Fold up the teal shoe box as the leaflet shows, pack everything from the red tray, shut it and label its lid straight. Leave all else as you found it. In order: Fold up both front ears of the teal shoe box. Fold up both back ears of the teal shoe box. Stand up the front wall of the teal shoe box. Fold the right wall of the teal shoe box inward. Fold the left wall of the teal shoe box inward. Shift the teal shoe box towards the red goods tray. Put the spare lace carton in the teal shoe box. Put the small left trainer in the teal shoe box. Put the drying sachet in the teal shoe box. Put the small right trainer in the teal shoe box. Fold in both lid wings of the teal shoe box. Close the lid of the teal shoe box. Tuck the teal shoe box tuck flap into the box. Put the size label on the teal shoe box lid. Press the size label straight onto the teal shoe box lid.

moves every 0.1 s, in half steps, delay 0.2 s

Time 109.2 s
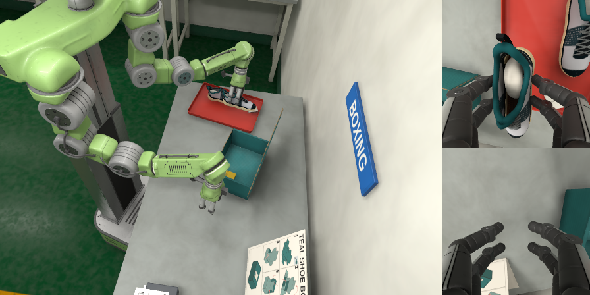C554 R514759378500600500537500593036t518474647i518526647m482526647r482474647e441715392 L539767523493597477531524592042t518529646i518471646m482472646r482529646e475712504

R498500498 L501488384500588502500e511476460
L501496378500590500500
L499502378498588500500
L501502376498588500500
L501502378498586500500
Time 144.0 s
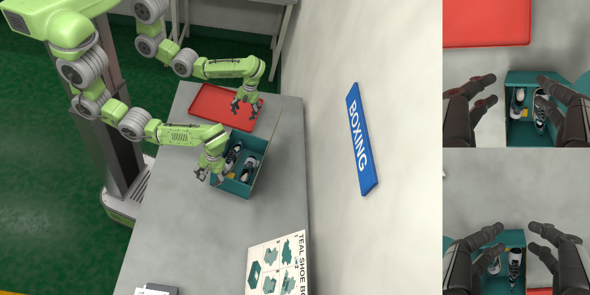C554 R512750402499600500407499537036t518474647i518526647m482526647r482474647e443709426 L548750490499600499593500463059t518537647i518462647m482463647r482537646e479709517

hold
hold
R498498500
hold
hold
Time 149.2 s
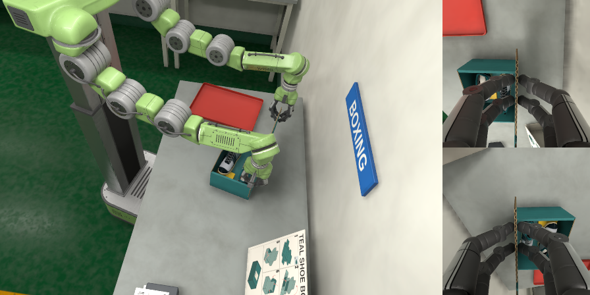C554 R553739395506599515406500535003t518490646i518509646m482509647r482491647e478685415 L583740474494599485593500464004t518510647i518490646m482490647r482510647e514686510

Rt500499501i500501501
Rm500503501
R494498502500506500500i500501501 L494498502500494500500
R488498504500520500500m500501500 L490498502500480498500
R484498508500536498500 L484498504500464498500
R480498511498550498500 L478498507500452498500
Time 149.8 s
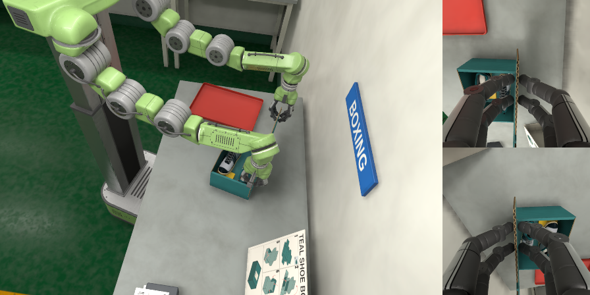C554 R553740395506599515408500539004t518490647i518510647m482510647r482490646e478685415 L583740474495599485594500467004t518510647i518490647m482489646r482510647e514686510

R478498513500556498500m500499500 L476498505498446498500
R480498515500558498500 L476498503498444498500m500502500
R482500516500556498500t500502499 L476498501498442500500t500497499
R484500516500556500500t500504499m500496499 L476498499500442502500
R484500518502558500500 L476500497500442502500t500495498m500504499
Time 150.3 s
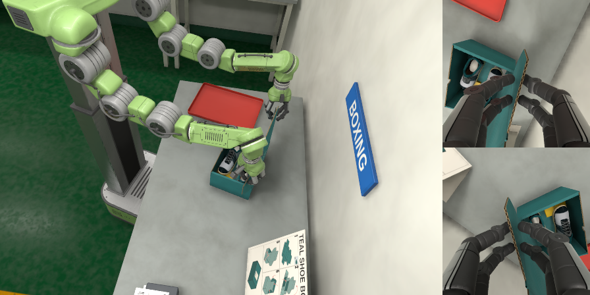C554 R549739397514599509435502576008t518487648i518510647m482513647r482490646e470692419 L579739475504599484599498512007t518513648i518490647m482487647r482510647e506693513

R487500520502558500500t500506498m500495499 L476500495498442500500t500494498m500505499
R487500522502558500500t500507498m500494498 L476500493498442500500t500493497m500505499
R489500522502558500500 L478500491500442500500t500493497m500506499
R491500522502558500500t500507498m500493498 L478500489500442502500t500493497m500506498
R495500522502558500500t500507497 L480500489498442502500t500493497
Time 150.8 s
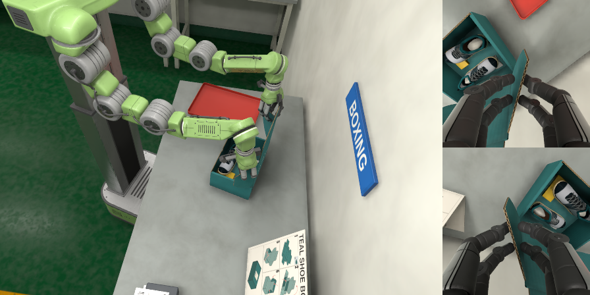C554 R545739402517598502482501598007t518488648i518510647m482512648r482490646e464695425 L573740474511598487579499561007t518512647i518490647m482488648r482510647e498696513

R497500524502558500500m500492497 L482500486498442500500
R497500524502560500500 L482500484500442500500t500493498m500507498
R499500524500558500500m500491496 L482500482500442502500t500493497m500508497
R501500524500558500500m500490496 L484500482498442500500
R499504522500552494500 L482502486496450496500t500493497
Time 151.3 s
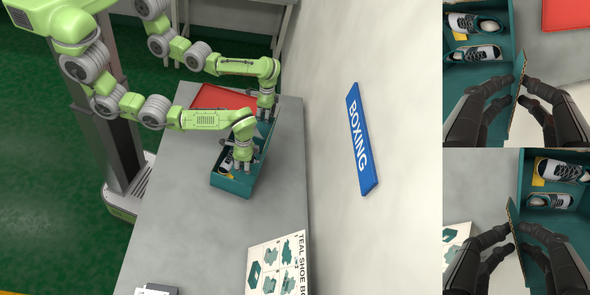C554 R544740408517598494534500594005t518490647i518510647m482513648r482490646e461695430 L569740470516598494538500592005t518511647i518490647m482488648r482510647e493696511

R487508520498540488500t501506497m500489496 L476508493494462490500m500509497
R474514519493524478500m500488496 L466514503491474480500m500510496
R462520517491512470500m500488495 L458520511487488472500
R454526517489504466500m500487495e405578524 L456526517485496468500m500511496e453540527
R454530515487502466500m500487495 L456530519487498466500t500495498m500511496
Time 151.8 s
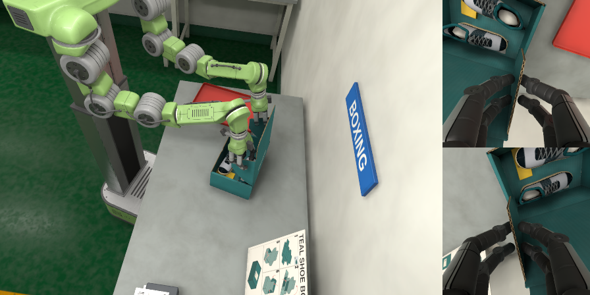C554 R542741413525596485563496577004t519490646i518510647m482513647r482490646e455699435 L563741468528596495505504600003t518509646i518490647m482487647r482510647e485700511

R460532511485498466500t499505498m500486495 L460532517487502462500
R464532509483494468500 L466532517491508464500m500512496
R468532507481488472500m500486495 L470532517495514468500m500512495
R472532507479482477500m500485494 L474532515499518468500m500513495
R474534505477480477500t500505499 L476534515501520468500
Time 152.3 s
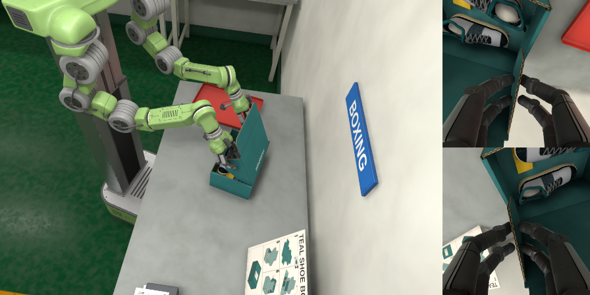C554 R533748417552582475559487580004t518490646i518510647m482512647r482490646e429716441 L554748472555582484510513599003t518509646i518490647m482488647r482510647e461714525

R474534503475480477500 L478534513503520468500
R476532503475482479500 L480534513503518468500t500496499
R480530503479484481500 L482530510503516470500
R484522502484490484500t500504498 L486522508501512478500t500497499m500510496
R490512502t500503499 L492512504
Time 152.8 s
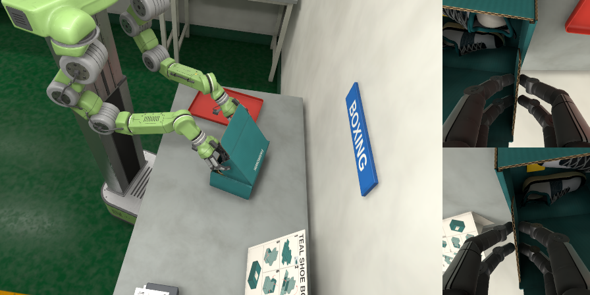C554 R527756418571564471542495591003t518491647i518510647m482509646r482490646e408725444 L549756475572564474530505595003t518509646i518490647m482491646r482510647e444722536

R496502502498498498500 Lt500498499
R498500500m500490496 Lm500508497
Rt500502499m500491496
Rm500492496 Lt500498499m500507497e498520502
Rm500492497
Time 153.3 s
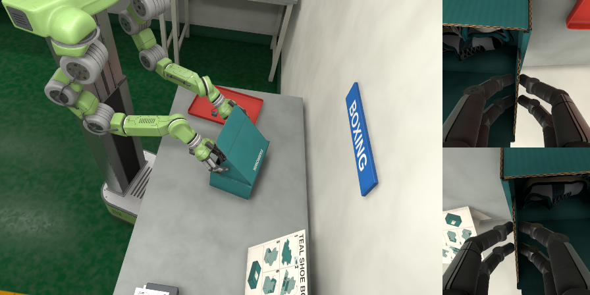C554 R526758418575559471538498593004t519491647i518510647m482508646r482490646e403726445 L548758475575559471534502594003t519509646i518490647m482492646r482510647e440724540

Rm500493497 Lm500506497
hold
Lm500505498
Rt499502498m500494497
R502500500 L502500500t500498500
Rm500495498 Lm500504498
hold
R500500498m500496498 Lt499499499
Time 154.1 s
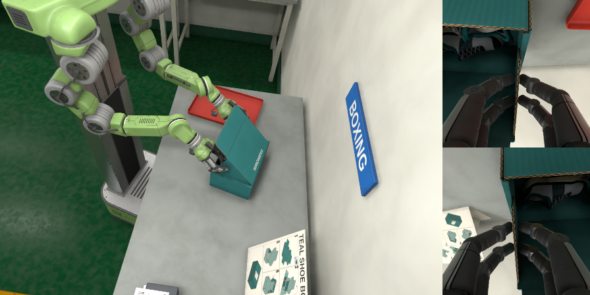C554 R526758418575559471538498592004t518490646i518510647m482507646r482490646e403726445 L548758475575559471534502594003t519509646i518490647m482492646r482510647e440725540

Rt500503500m500497499 Lm500503499
Lt499500499i500499500m500502499r500501500
Rm500497499 Lt500506500i500493500m500495499r500506500
Rm500497499 Lt500512500i500489500m500489500r500511500
Rm500498499 L500500500t500512500m500487500
Lt500507500m500490501
Rt501502499 Lt500502500m500495501
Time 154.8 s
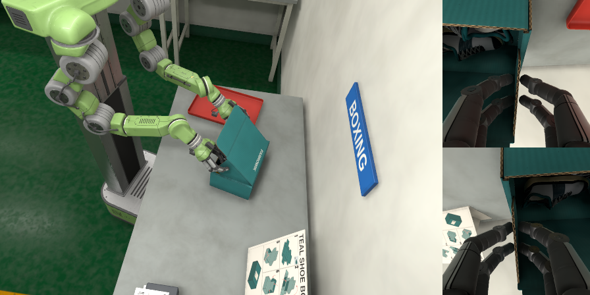C554 R526758418575559471538498592004t518491646i518510647m482508646r482490646e403726445 L548758475575559472534503594014t518515646i518485647m482488645r482514647e440725540

Lm500499501
Rt501501500m500498500
Rm500499500
Rt500501500 L490496504504496500500
L476494509512490500500
L460490511518484500500
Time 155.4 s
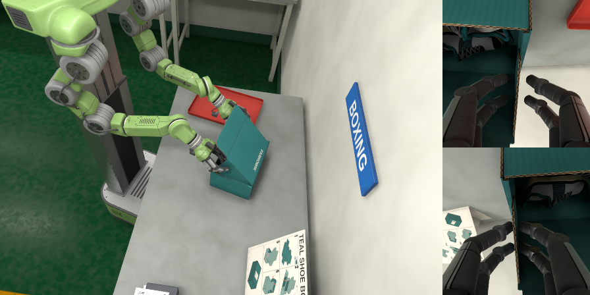C554 R526758418575559471538498592004t519490647i518510647m482509646r482490646e403726445 L548758475575559472533502594027t518522646i518479647m482479647r482521647e440725540

Rm500499500 L448486515524480501500e502498508
L455484525524480501500e504498506
L467488535520482503500e502496504
Rt500501499m500499500 L489494546514488504500
L514498558508494508500
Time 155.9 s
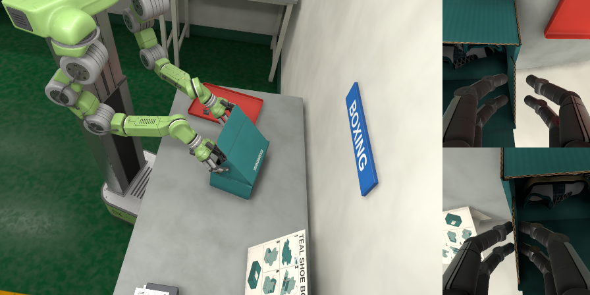C554 R526758418575559471538498592004t519490647i518510647m482509647r482490646e403727445 L539756479578563492521487597027t518522646i518479647m482479647r482521647e440725542

Rm500500499 L540496561509500524500
L557490555511504542500
L567484540515512552500
Rt499501500 L567480524517524554500
L558470506521542543500
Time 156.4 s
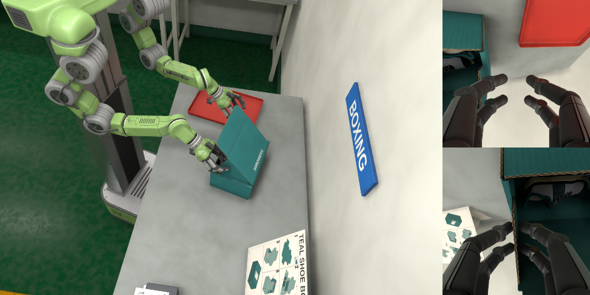C554 R526758418575559470538498592004t519490646i518510647m482510646r482490646e403726445 L544755493566575502520480596027t518522646i518479647m482479647r482521647e443722538

Rm500500501 L546464489521560531500
L537460479519572524500
R496498502 L533458473517576522500
Rt501500500 L535458471517578520500
L535460471517578520500
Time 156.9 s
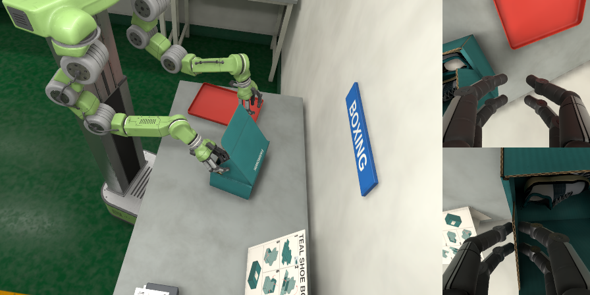C554 R527758418575559470538498592004t518490647i518510647m482510647r482490646e403726445 L558748494535594497564478573027t518522646i518479647m482479647r482521647e468712526

L531464465517576520500
L521468457516570518500
L498478436512562514500
L474490415508554512500
L459496403508548512500
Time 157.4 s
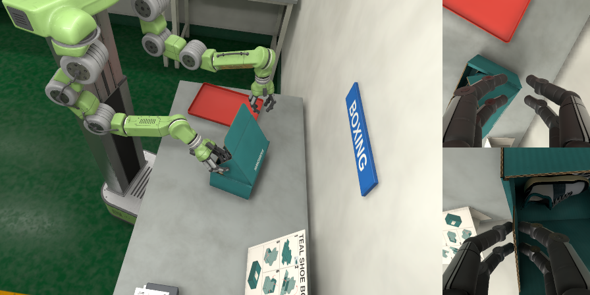C554 R527758418575559470538498592005t519490647i518510647m482510647r482490646e403726445 L566739485514599495599487511027t518522646i518479647m482479647r482521647e489699517

L457498401508544512500
L458506417506534510500
L458514439502522506500m500499500
Rt500502499 L465518463500512502500
L471516481
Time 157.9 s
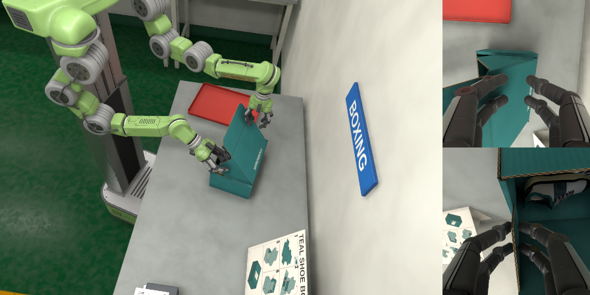C554 R526758418575559470538498592005t519489647i518510647m482510647r482490646e403726445 L556738460500600500594500467026t518522646i518480647m482480647r482521647e493691502

L480510493m500498500
hold
Lm500497501
hold
Rt499500499i500501500m500502500r500498500 Lm500496501
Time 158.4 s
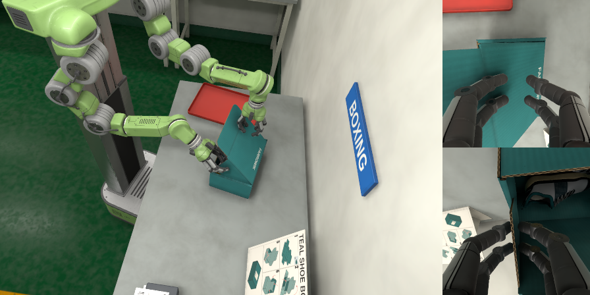C554 R526758418575559471538498592005t519489647i518510647m482510647r482490646e403726445 L551741456500600500593500463026t518522646i518479647m482481646r482521647e491693501

Rt499494499i500507500m500507500r500493500
Rt499489499i500511500m500511500r500489500
Rt500489500
Rt501494501i500506500
hold
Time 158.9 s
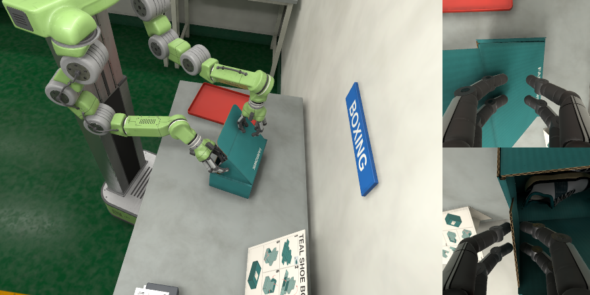C554 R527758418575559471538498592015t518485646i518515647m482515647r482485646e403726445 L552741456500600500593500464026t518522646i518479647m482479647r482521647e491693501

hold
hold
hold
R488496506496506502500
R474492513492512508500
R459488521486516514500
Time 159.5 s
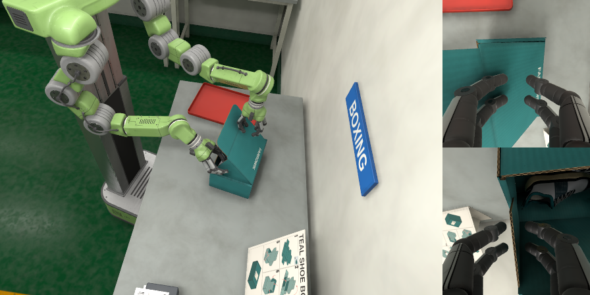C554 R526758418575559470539498592027t519479647i518521647m482521647r482479647e403726445 L552741456500600500593500464026t518522646i518479647m482479647r482521647e491693501

R449484525482522518500
R448486511482522516500
R454486491486518514500
R463492465494510514500 L498500502
R472496443502504514500
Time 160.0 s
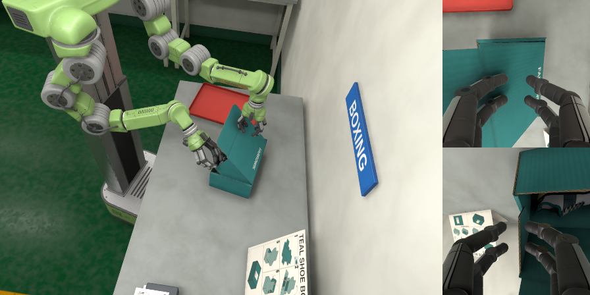C554 R515756421561563451552515584027t519479647i518521647m482521647r482479647e401725443 L551741456500600500593500464026t518522646i518479647m482479647r482521647e491693501

R490494424515498528500
R510492418527496545500
R516486434539492549500 L492508504
R509488456549488543500 L486518506m500499500
R490492486561488528500 L474534511
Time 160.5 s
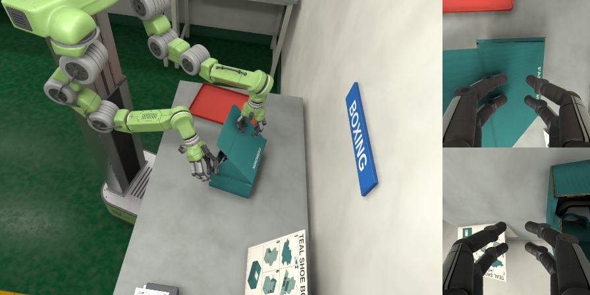C554 R512755402538585464546516587027t519479647i518521647m482521647r482479647e415719443 L551742456500600500593500464026t518522646i518479647m482478647r482521647e490694502

R474494511570490516500 L464548515
R465496525574490508500 L460558515e470552519
R465498529576490506500 L462562515
R467502529576490508500 L470568513m500498501
R471506529576490508500 L480570511
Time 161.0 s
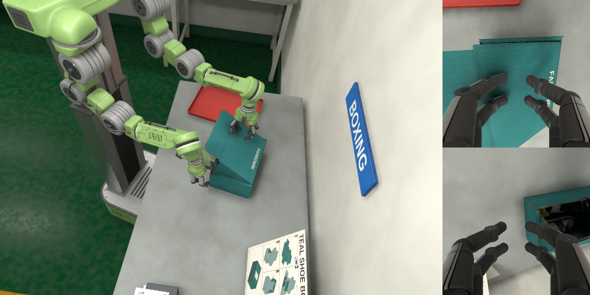C554 R507754404525595517537474589027t519479647i518521647m482521647r482479647e426710434 L544753458500600500593500464026t518522646i518479647m482480646r482521647e485701505

R475504525566492506500 L488562506
R479502521552494507500 L492552504m500498501
R486502514530496505500 L494538504
R494500508512500502500 L494528504m500499501
L496516504
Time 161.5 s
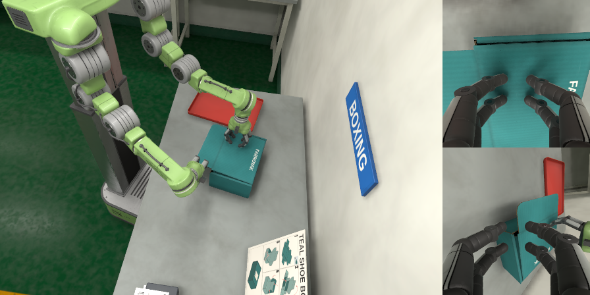C554 R500754411517572568535432564027t519479647i518521647m482521647r482479647e433702422 L540769460500600500593500464026t518522646i518479647m482478647r482521647e480711508

R498498506500500500500
hold
hold
Lr500499500
Li500498501r500499500
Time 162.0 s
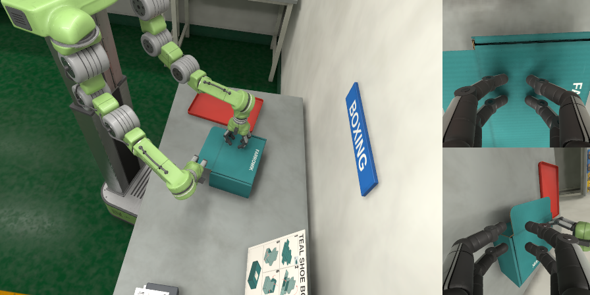C554 R500754412517570569535430562027t519479647i518521647m482521647r482479647e434701421 L540770460500600500593500463026t518522646i518480646m482479646r482522647e480712508

R500500502 Lr500499500
R502502502
hold
hold
R500498502 Lr500498500
Li500498501
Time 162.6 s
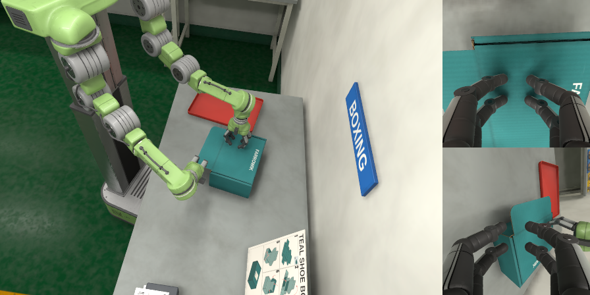C554 R500754412516570570535430562027t519479647i518521647m482521647r482479647e434701421 L540770460500600500593500463026t518522646i518479646m482479646r482521647e480712508

R500498508t500496500i500504500m500504500r500496500 Lm500499502
R502498518t500490500i500510500m500510500r500490500
R505500538500498500500t500485500i500515500m500515500r500485500
R508500564t500483500i500518500m500518500r500482500
R512498586500496500500t500482500i500519500m500519500r500481500e483518540 Li500497501e498504500
R515498598t500482500i500519500m500519500r500481500e481528543 Le498502500
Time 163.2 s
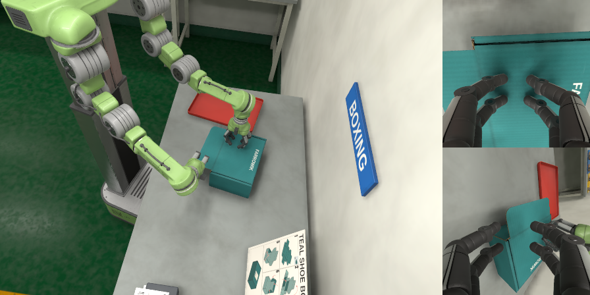C554 R501754419516570569534430563054t519464647i518534647m482534647r482466647e432702425 L540770460500600500593500463026t518522646i518480646m482479647r482520647e480712508

R515498602500496500500t500482500i500519500m500519500r500481500 Lr500501500
R515498604502496500500t500484499i500517499m500517499r500483499
R515498604502496500500 L498508502502498500500
R515498604502496500500 L504494500502494500500
R512502596t500498500i500503500r500497500 L518480496498492496500i500497501
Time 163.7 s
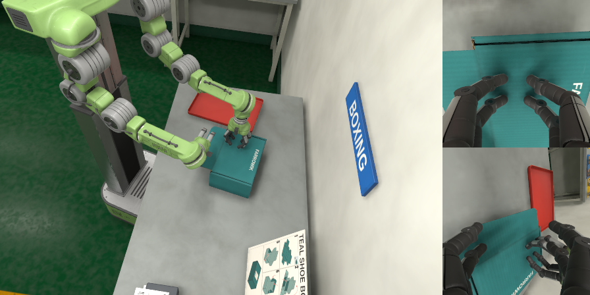C554 R505754446513570570532430564106t519439646i518560647m482560647r482440647e427707435 L540770460499600500593501464026t518522646i518479646m482479647r482520647e480711508

R510514578 L544466485494494490500i500499500
R505524554500498498500 L567464474490496486500i500501500m500501499
R501530528 L585478466486502482500i500502499
R500526508 L597494461483506478500
R498514500502500500500 L603498461483508474500m500500499
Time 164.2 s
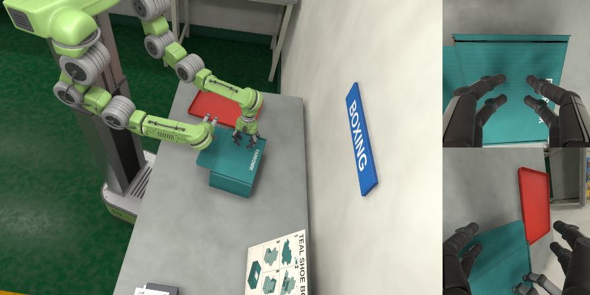C554 R507758463512571570531430565111t519437646i518563647m482562646r482437646e425710440 L554764455507600494594491467028t518522646i518478647m482479648r482521647e487707505

L601498461481510474500
R498502500 L595502464481510476500
L579514472485506480500
L542538485492502486500
Rr500498500 L508550498
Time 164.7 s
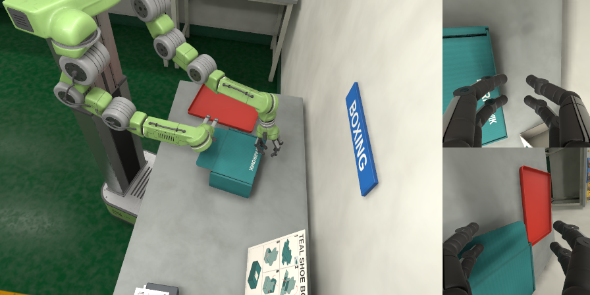C554 R507760463512570570531430565111t519437646i518563647m482562646r482438647e425711440 L578765445523595480588471463027t518522646i518479646m482479647r482521647e497704501

Re502520500 L486538504e496512502
L484518504
L488506504
Rr500497499
Li500498501m500496501
